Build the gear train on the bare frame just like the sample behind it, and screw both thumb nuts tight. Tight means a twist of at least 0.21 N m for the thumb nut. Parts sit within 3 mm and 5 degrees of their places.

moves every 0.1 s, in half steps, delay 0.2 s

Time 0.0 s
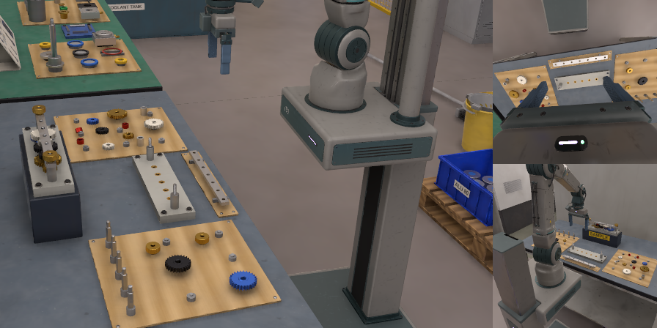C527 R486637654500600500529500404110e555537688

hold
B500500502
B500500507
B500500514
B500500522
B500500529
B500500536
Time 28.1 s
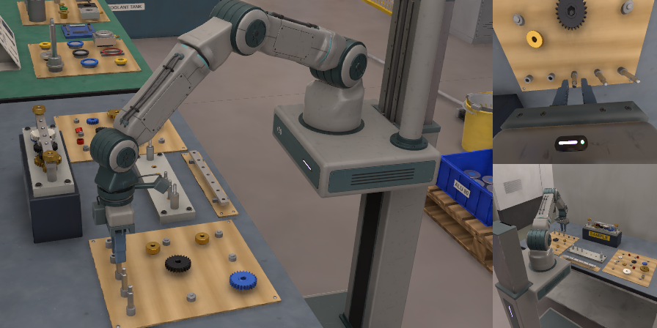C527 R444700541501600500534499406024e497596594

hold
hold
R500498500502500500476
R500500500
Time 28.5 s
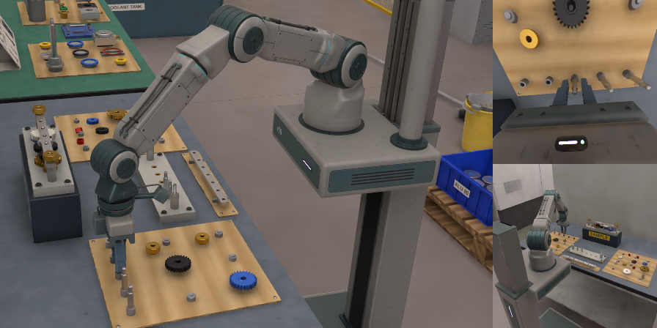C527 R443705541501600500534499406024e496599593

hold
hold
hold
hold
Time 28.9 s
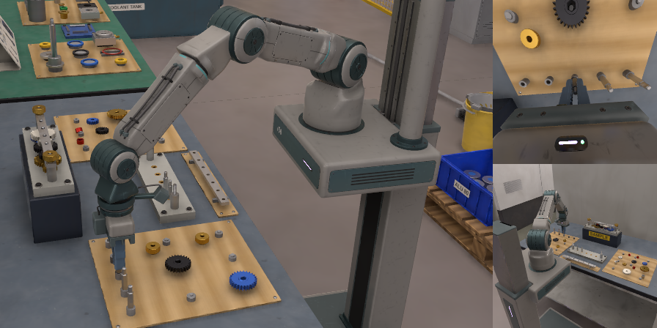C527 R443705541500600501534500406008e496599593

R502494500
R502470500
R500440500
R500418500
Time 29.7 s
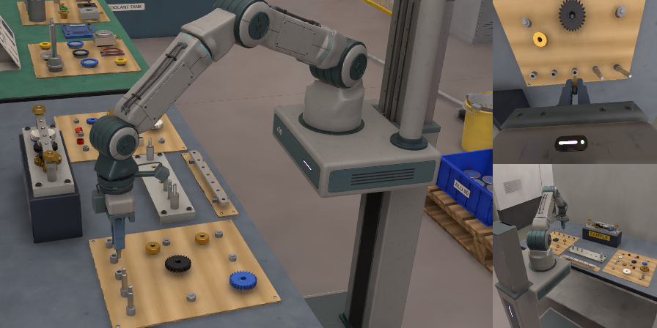C527 R444690541500600500534500406009e499590595

R509488606
R510498612e510442551
R512500615
R512500615
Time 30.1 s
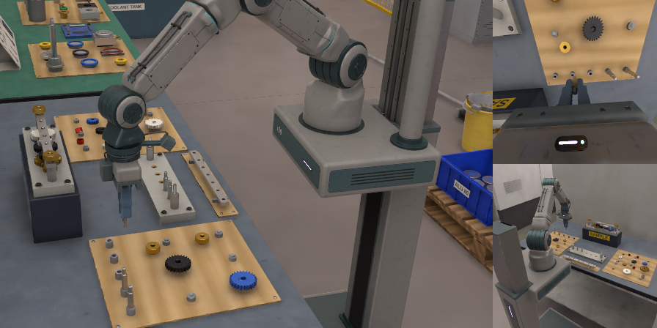C527 R445683557500600500534500406009e501576605

R512498615
R510498612
R510498612
R512500613
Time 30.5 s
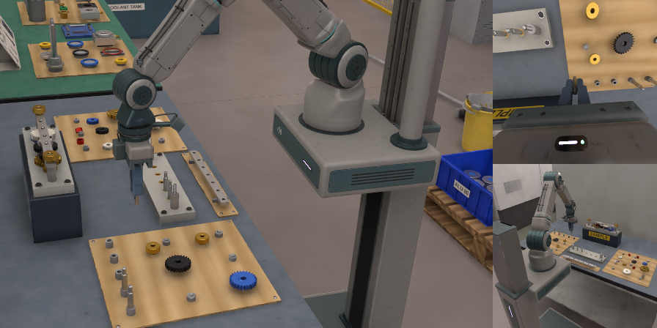C527 R448683580500600500534500406009e502566616

R512500615
R512500615
R510500614
R510500612
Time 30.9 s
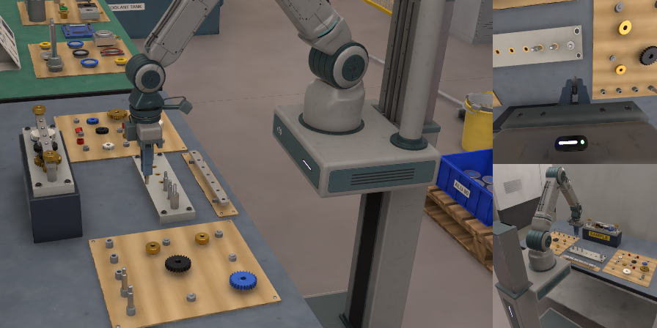C527 R450683603500600500534500406009e503559628

R513502611
R511516598
R508534581
R505554548
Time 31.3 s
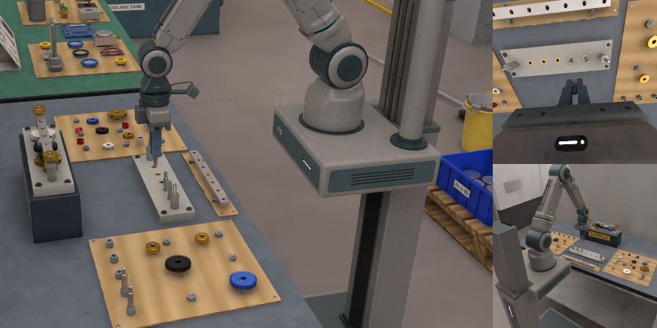C527 R452683625500600500534500406009e504555639

R500562518500500500500
R502562502
R500552500
R500532500
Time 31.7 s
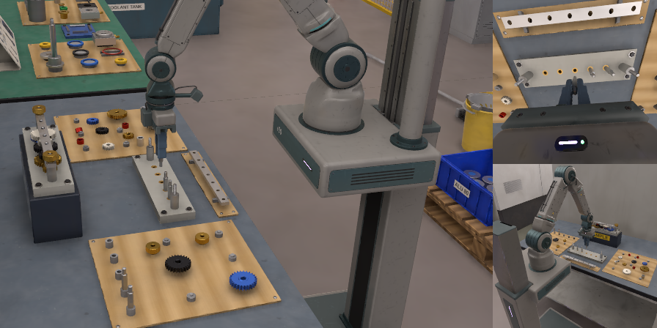C527 R453692636501600500534500406009e498559644

hold
hold
hold
hold
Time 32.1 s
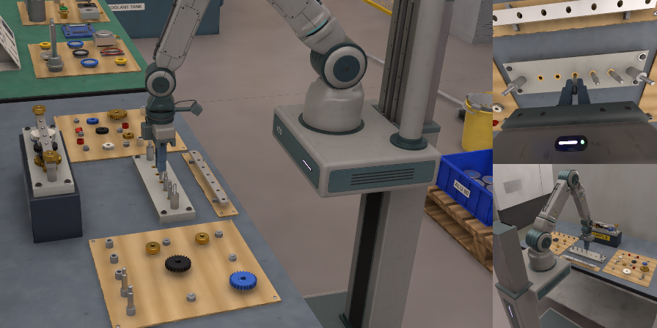C527 R453700636500600500534500406009e493563643

R502504500
R504510501
R504516501
R502520500
R500520500
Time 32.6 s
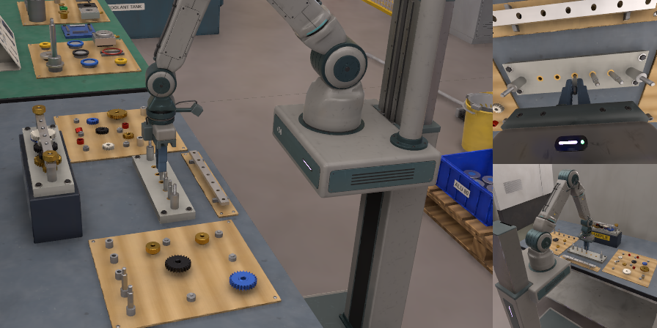C527 R454701636500600500534500406009e492564643

R500520500
hold
R500506500
R500500500
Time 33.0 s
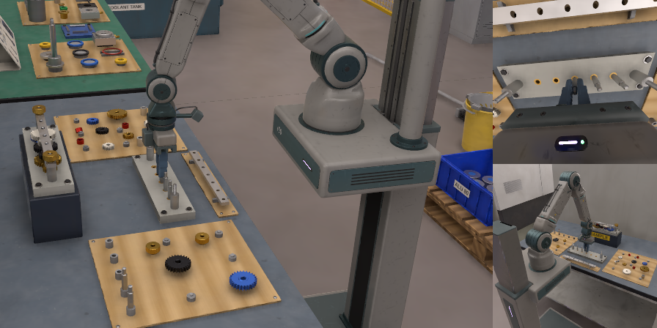C527 R454704636500600500534500406009e490566643

hold
hold
R500500500500500500515
hold
hold
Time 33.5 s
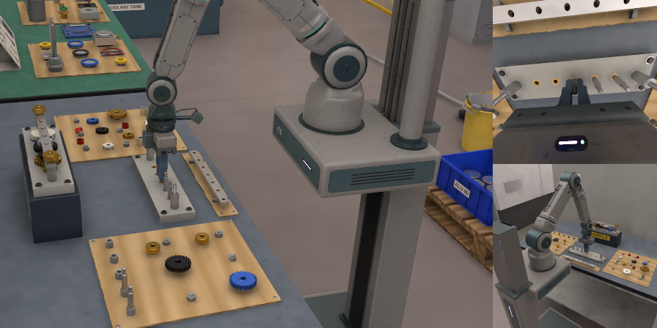C527 R454705636500600500534500406009e490567643

hold
R500482500
R500450500
R499430485
R500430459
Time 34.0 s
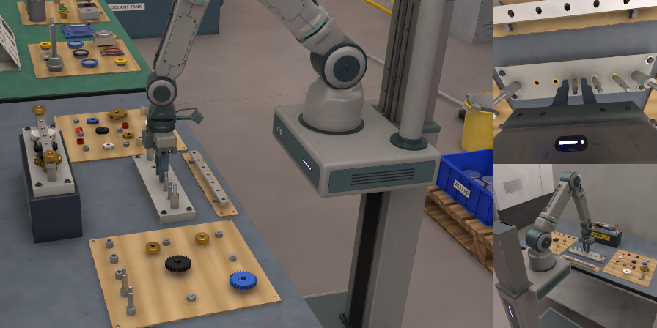C527 R454704636500600500534500406024e490566643

R497450424
R494474397
R495494383
R496502379
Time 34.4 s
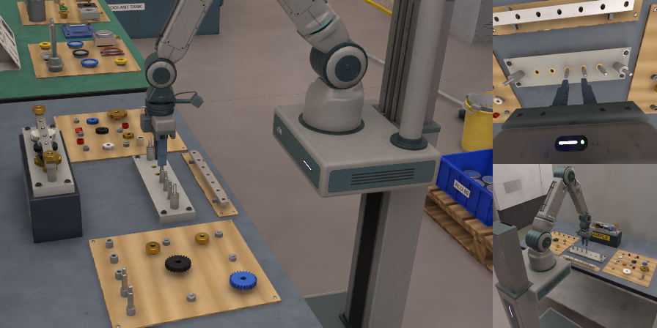C527 R454691629500600500534500406024e499559640

R496502379
R494500378
R493500380
R493500380
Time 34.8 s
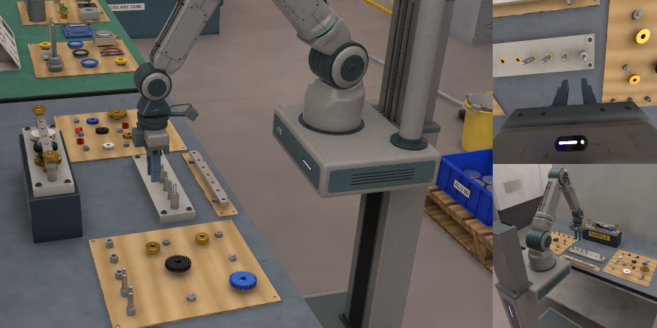C527 R452690605500600500534500406024e501562626

R496500379
R496500379
R496500379
R493500380
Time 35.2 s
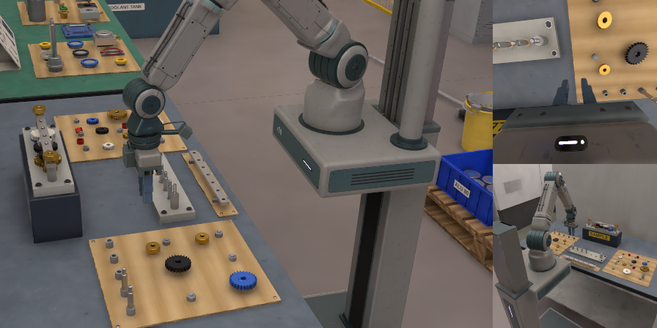C527 R451690581501600500534500406024e502568614

R496502379
R496502379
R496500379
R493500380
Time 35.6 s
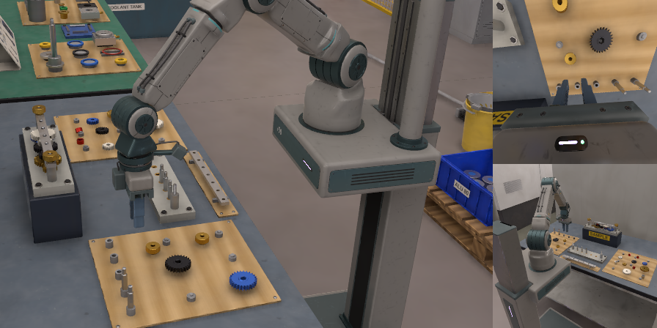C527 R450690557501600500534500406024e502578602

R495504395
R497514422
R499514455
R500508482
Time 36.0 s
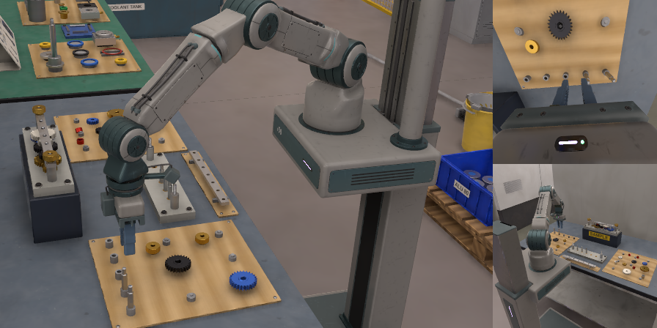C527 R449691533501600501534500406024e502593591

hold
hold
hold
hold
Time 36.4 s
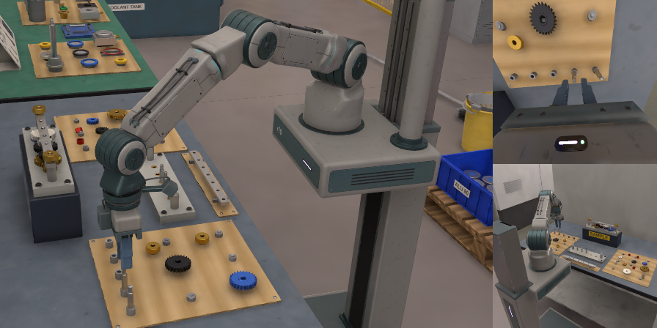C527 R449693527501600500534500406024e502599588

R498516502
R498534502500498500500
R498546502
R500544500
